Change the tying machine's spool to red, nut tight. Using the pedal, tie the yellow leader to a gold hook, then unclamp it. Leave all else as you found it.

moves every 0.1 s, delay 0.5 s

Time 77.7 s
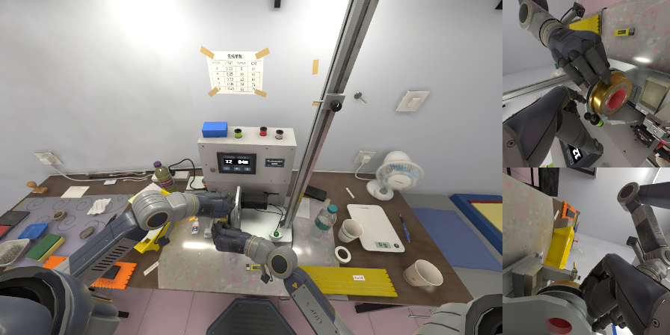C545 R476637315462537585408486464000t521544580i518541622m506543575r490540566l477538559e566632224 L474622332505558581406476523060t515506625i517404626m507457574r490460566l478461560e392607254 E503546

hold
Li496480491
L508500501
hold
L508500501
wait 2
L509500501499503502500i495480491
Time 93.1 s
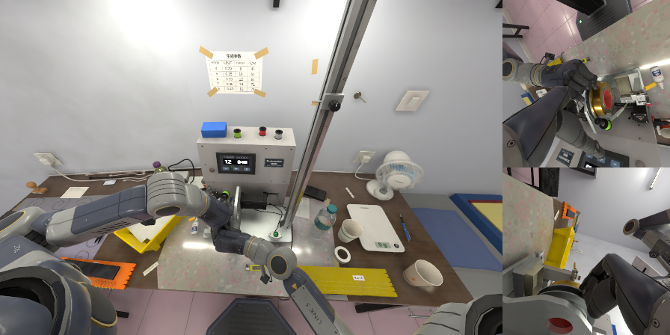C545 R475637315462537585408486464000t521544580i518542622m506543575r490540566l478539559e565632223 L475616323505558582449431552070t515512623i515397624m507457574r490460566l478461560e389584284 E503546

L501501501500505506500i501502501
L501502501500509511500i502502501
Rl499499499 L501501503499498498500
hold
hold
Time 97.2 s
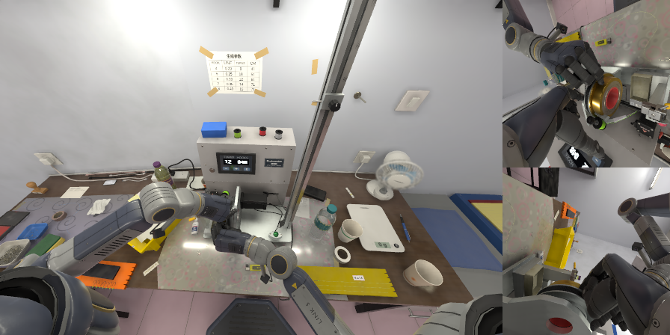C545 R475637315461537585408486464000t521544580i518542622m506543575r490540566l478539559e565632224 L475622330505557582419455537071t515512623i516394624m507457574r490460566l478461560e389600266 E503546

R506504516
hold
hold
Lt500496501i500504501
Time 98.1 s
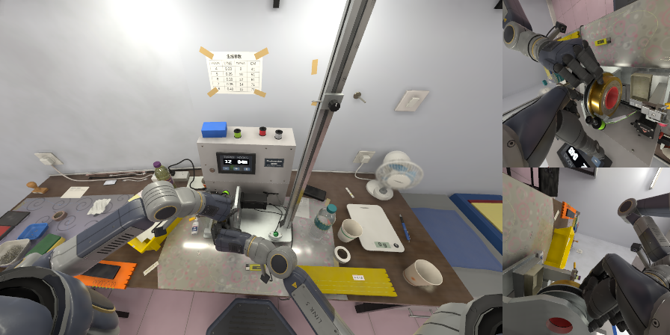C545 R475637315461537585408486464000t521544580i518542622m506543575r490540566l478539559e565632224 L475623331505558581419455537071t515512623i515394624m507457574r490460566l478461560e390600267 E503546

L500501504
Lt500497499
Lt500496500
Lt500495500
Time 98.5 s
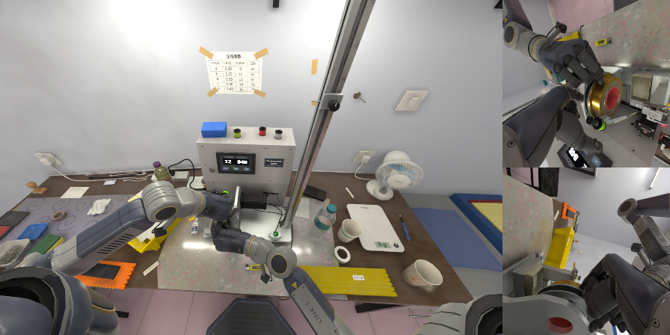C545 R475637315461537585408485464000t521544580i518543622m506543575r490540566l478539559e564632224 L475623331505558581419455537061t515503625i515397624m507457574r490460566l478461560e389600267 E503546

Lt500494500
hold
Lt500495500
L501501503t500495500
Lt500495500
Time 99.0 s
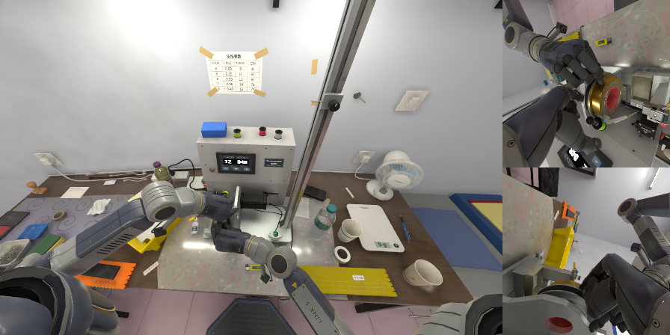C545 R475637315461537585408486464000t521544580i518543622m506543575r490540566l478539559e565632224 L475622331505558581419455537056t515498624i515397624m507457574r490460566l478461560e389600266 E503546

Lt500496500
Lt500497500
Lt500497500
hold
Lt500498500
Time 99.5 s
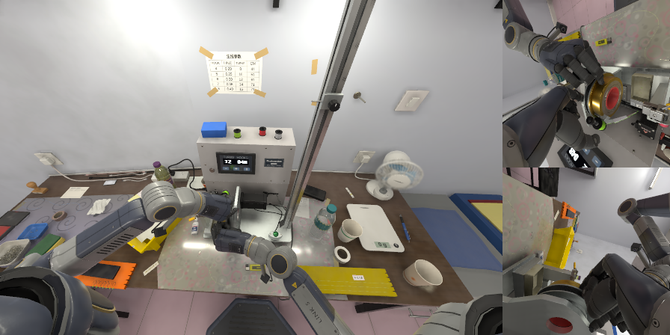C545 R475637315461537585408486464000t521544580i518542622m506543575r490540566l478539559e565632224 L475622330505558581419455537048t515491624i515397624m507457574r490460566l478461560e389600266 E503546

Lt500498500
hold
Lt500503500
Lt500499500i501507502l501500499
R505503515 Lt500494499i501512503m500500497r500500497l501500497
Lt500490499i501515503
Li501515503m500500497r500500497l501500497
L500501504m500500497r500500497l501500497
L500501504m500500497
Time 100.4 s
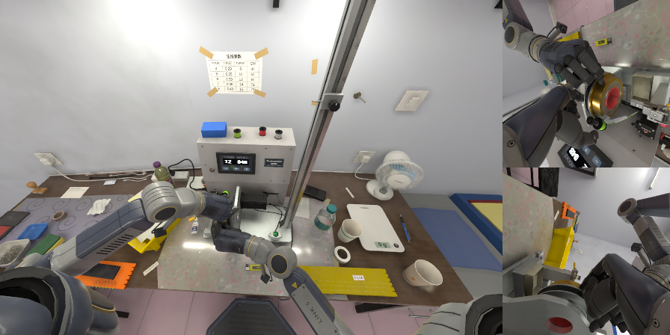C545 R475637315461537585408486464000t521544580i518542622m506543575r490540566l478539559e565632224 L475622330505558582419455537043t515485624i515397624m507457574r490460566l478461560e389600266 E503546

Lm500500497r500500497l500500498
L499502504499500500500m500500497r500499497l500500498
L500502503m500500497l500500498
Lm500500497r500499498l500499498
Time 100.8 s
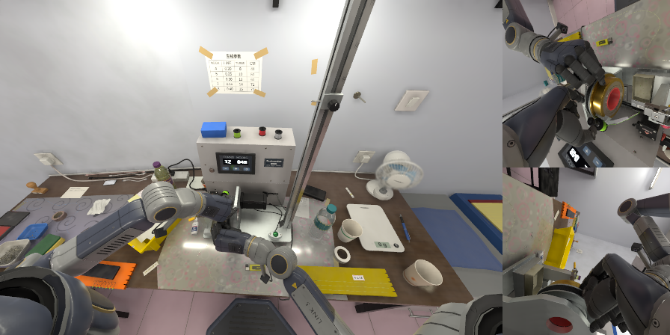C545 R475637315461537585408486464000t521544580i518543622m506543575r490540566l478539559e564632224 L476622330506558581419455537032t515476623i514401626m507457570r490460562l479461556e389600267 E503546

Lm500499497r500499498
Ll500499499
L500501504r500499499l500499499
Lm500499499l500499499
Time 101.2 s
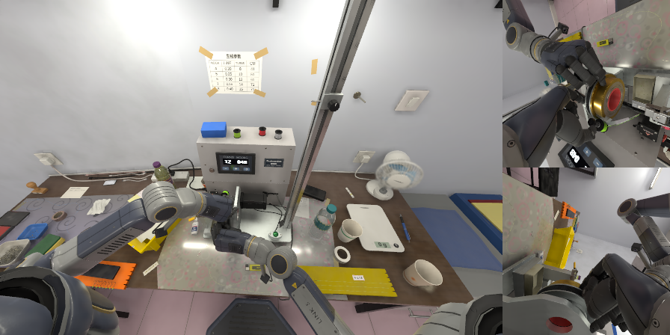C545 R475637315461537585408486464000t521544580i518543622m506543575r490540566l478539559e564632224 L476623330506558581418456538030t515475623i514403626m507457567r490459559l479461553e390600267 E503546

L500501504r499499499
hold
L500502503
hold
hold
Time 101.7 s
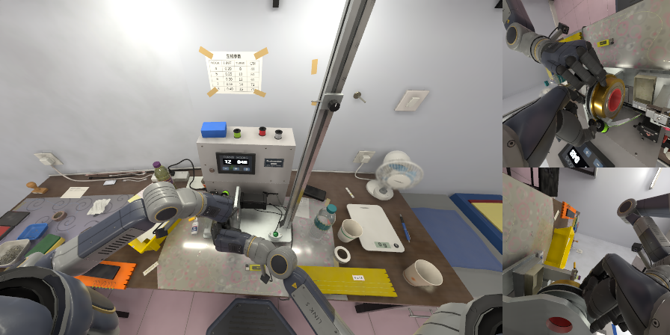C545 R475637315461537585408486464000t521544580i518543622m506543575r490540566l478539559e564632224 L477623330506558581418456538030t515475623i514404626m507456563r490458557l478459551e390601267 E503546

L500501504r500499500
hold
hold
R505504515
L500502503
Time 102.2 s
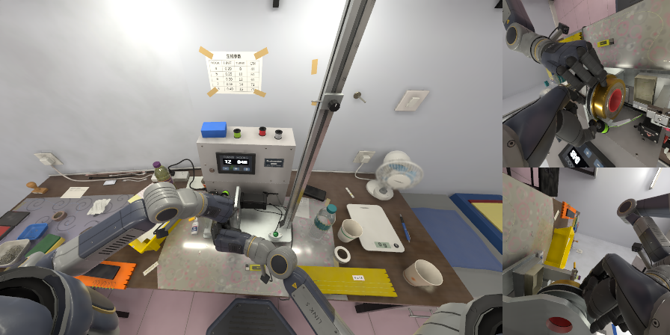C545 R475637315461537585408486464000t521544580i518543622m506543575r490540566l478539559e564632224 L477623330506558581418456538030t515476623i514406627m507455563r489457556l478459551e390601267 E503546

hold
hold
L500501504500500500500
hold
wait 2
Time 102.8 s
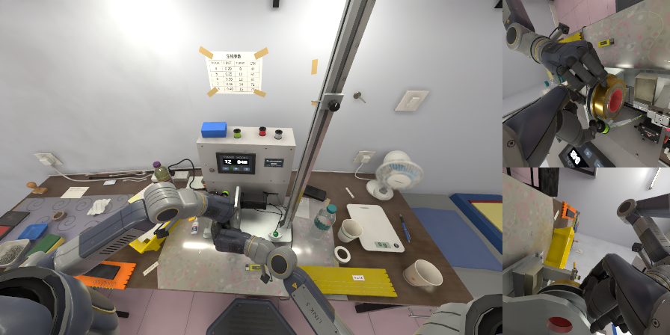C545 R475637315461537585408486464000t521544580i518543622m506543575r490540566l478539559e565632224 L477623329506558581418456538030t515476624i514407627m507455563r490457556l478459551e390601267 E503546

hold
L501502503
hold
hold
L500501504
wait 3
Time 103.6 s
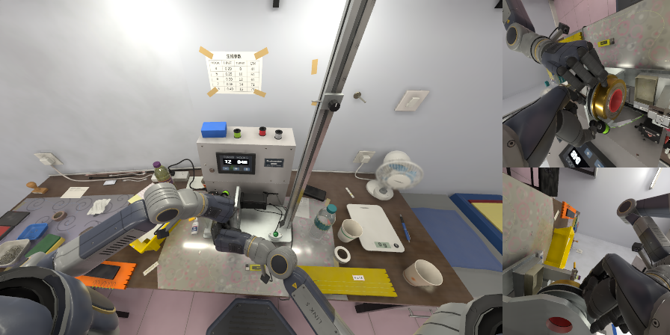C545 R475637315461537585408486464000t521544580i518543622m506543575r490540566l478539559e565632224 L478623329506558581418456538030t516476624i515408627m507455563r490457556l478459551e390601267 E503546

L501501503
hold
hold
hold
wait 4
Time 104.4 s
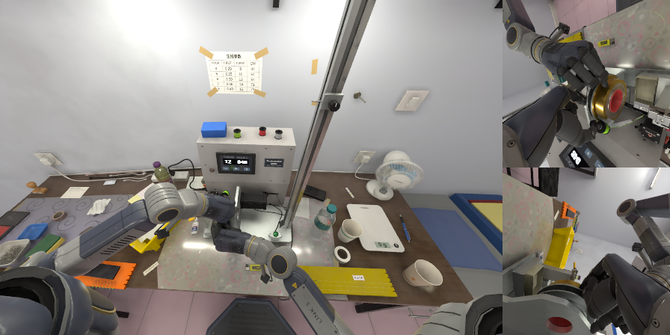C545 R475637315461537585408486464000t521544580i518543622m506543575r490540566l478539559e565632224 L478623329506558581418456537030t516476624i515408627m507455563r490457556l478459551e390601267 E503546

hold
hold
hold
hold
hold
L501502503
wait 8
Lt501495499i501509501m500500501
Lt501485496i501520501r500500501l501500501
Lt502479494i502527500r500501500
L500501504r500500499l500499500
Li502517498m500500499r500500499l500500499
hold
hold
Li502514499
hold
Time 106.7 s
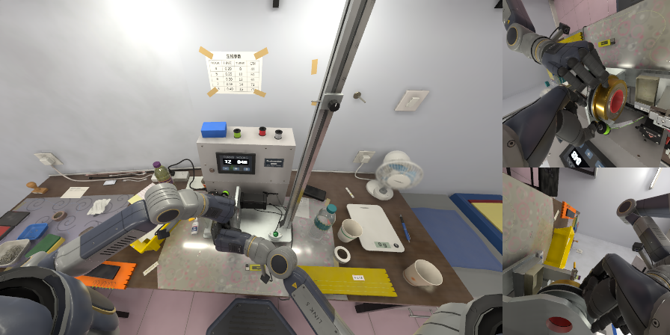C545 R475637315461537585408486464000t521544580i518543622m506543575r490540566l478539559e564632224 L478622329506558581418456537019t516471622i514419628m507455563r490457557l478459552e390601267 E503546

hold
hold
hold
hold
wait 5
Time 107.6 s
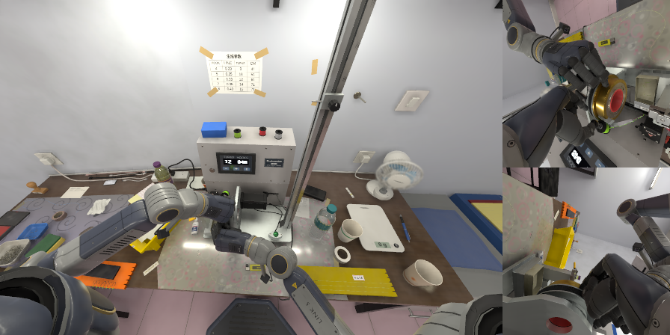C545 R475637315461537585408486464000t521544580i518542622m506543575r490540566l478539559e565632224 L478622329506558581418456537016t516470622i514423628m507455562r490457556l478458551e391601268 E503546

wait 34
L501499500
L500496497499500502500
L499496497500504506500
L501497498500508511500t501490496i501503499
L499498502500508514500t502473492i504524487
L498500504500508514500t497512507i499501499m500502512r500503510l501502509
L498501504500508514500t497514507i497501501
L498500504501508513500t498510506i495499501
